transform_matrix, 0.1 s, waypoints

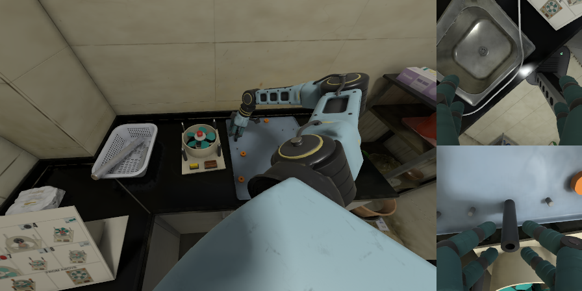R 404 -516 70, 21 18 -96, -62 78 1, 29, tips 18 -23 130, 19 23 131, -19 22 131, -19 -22 131. L 231 391 369, 0 0 -100, 0 -100 0, 112, tips 19 66 131, 19 -66 131, -19 -66 131, -19 66 131. Base. Head -48 51. Camera 102 -57 638, 42 -46 -78, -74 -67 0
right matrix: -0.751 -0.625 0.214 0.404 -0.599 0.781 0.177 -0.516 -0.278 0.005 -0.961 0.070; gripper: 0.029; thumb: 0.018 -0.023 0.130; index: 0.019 0.023 0.131; middle: -0.019 0.022 0.131; ring: -0.019 -0.022 0.131
left matrix: 1.000 0.000 -0.002 0.231 0.000 -1.000 0.000 0.391 -0.002 0.000 -1.000 0.369; gripper: 0.112; thumb: 0.019 0.066 0.131; index: 0.019 -0.066 0.131; middle: -0.019 -0.066 0.131; ring: -0.019 0.066 0.131
base: 0.000 0.000 0.000
head: -0.837 0.896

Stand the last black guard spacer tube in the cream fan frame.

right matrix: -0.751 -0.625 0.215 0.404 -0.599 0.781 0.176 -0.516 -0.278 0.004 -0.961 0.070; gripper: 0.023; thumb: 0.018 -0.020 0.130; index: 0.019 0.019 0.131; middle: -0.019 0.018 0.131; ring: -0.019 -0.018 0.131
left matrix: 1.000 0.000 -0.001 0.231 0.000 -1.000 -0.001 0.391 -0.001 0.001 -1.000 0.369
head: -0.830 0.896
